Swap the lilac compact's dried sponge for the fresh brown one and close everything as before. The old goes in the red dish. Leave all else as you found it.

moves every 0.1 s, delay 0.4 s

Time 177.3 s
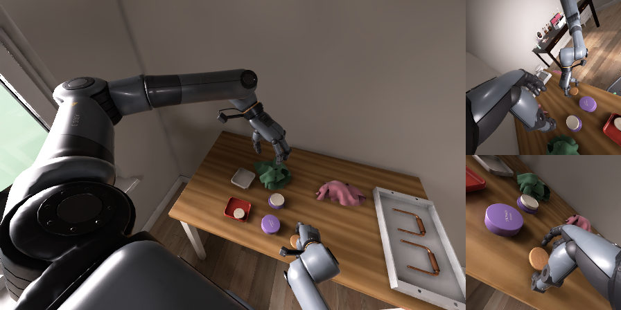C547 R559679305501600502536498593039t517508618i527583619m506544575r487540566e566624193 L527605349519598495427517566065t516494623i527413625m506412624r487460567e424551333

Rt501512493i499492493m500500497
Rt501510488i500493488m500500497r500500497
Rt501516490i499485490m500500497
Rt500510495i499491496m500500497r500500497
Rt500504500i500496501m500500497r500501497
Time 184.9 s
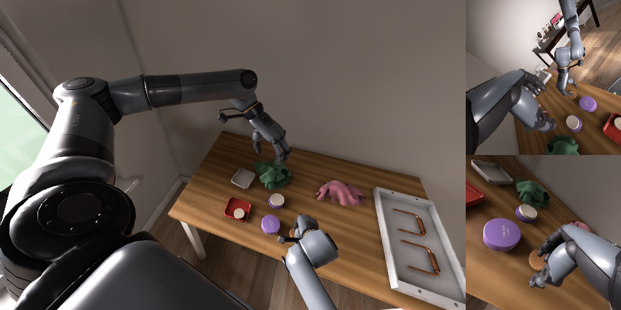C547 R558673310500600500535500594039t517501623i524558625m506554621r488533568e566624199 L527605348519598495427517566065t516494623i527413625m506412624r487460567e424550332

R501504500
R501507501
R501507501
R501506501
R501505500
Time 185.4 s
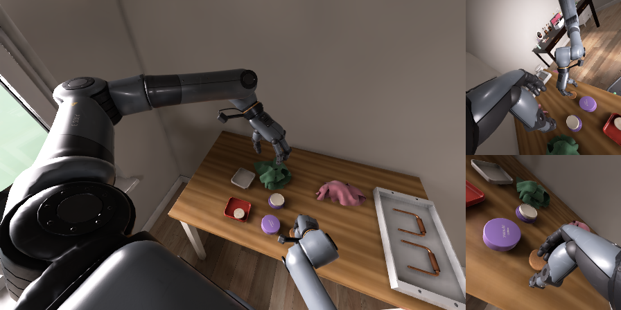C547 R558673310500600500535500594041t517501623i524558625m506558625r488533568e566624199 L527605348519598495427517566065t516494623i527413625m506412624r487460567e424550332

R500504500
hold
hold
hold
R498501495
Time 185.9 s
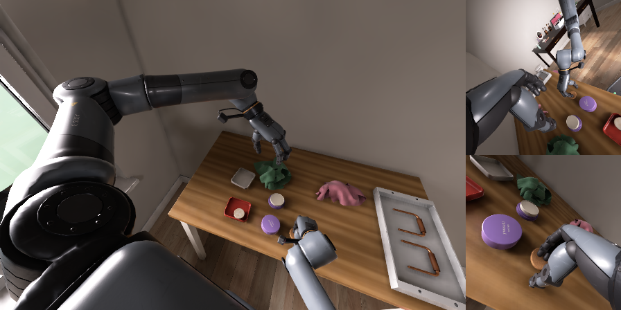C547 R558676310500600500535500594041t517501623i524558625m506558625r488533568e566624200 L527605348519598495427517566065t516494623i527413625m506412624r487460567e424550332

R496501490
R496500487
R496500487
R496501487
R495501488
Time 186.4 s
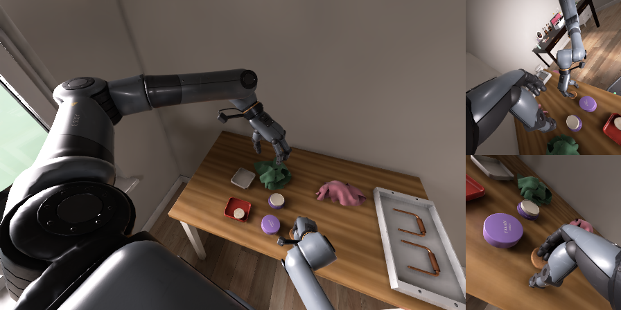C547 R557677308500600500535500594041t517501623i524558625m506558625r488533568e566624198 L527605348519598495427517566065t516494623i527413625m506412624r487460567e423550332

R495501488
R495501487
R496500488
R496500490
R498501493
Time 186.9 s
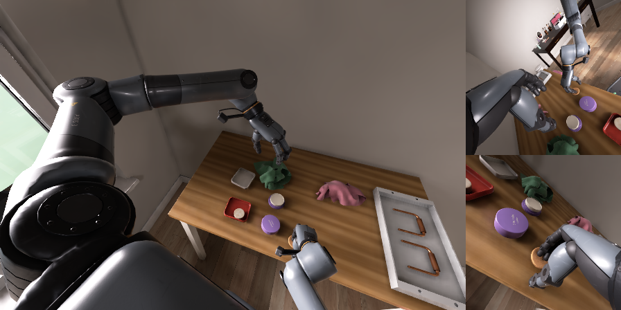C547 R555677302500600500535500594041t517501623i524558625m506558625r488533568e564624191 L527605348519598495427517566065t516494623i527413625m506412624r487460567e424550332

R499501497
hold
hold
R499501496503500499500
R497501492506500498500
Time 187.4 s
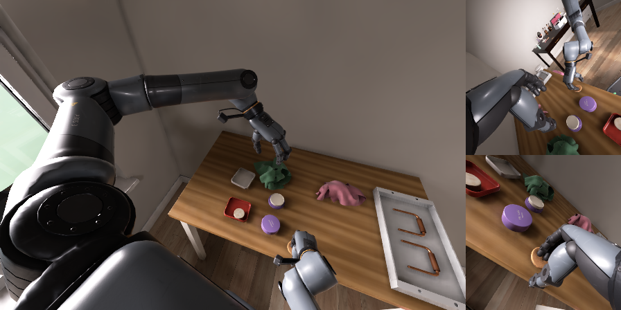C547 R553677297500600500535500594041t517501623i524558625m506558625r488533568e563623187 L527605348519598495427517566065t516494623i527413625m506412624r487460567e424550332

R496501488508501497500
R496501487510501496500
R496501489512500496500
R497502491512500496500
R497502492512500495500
R497501492513500495500e487493482
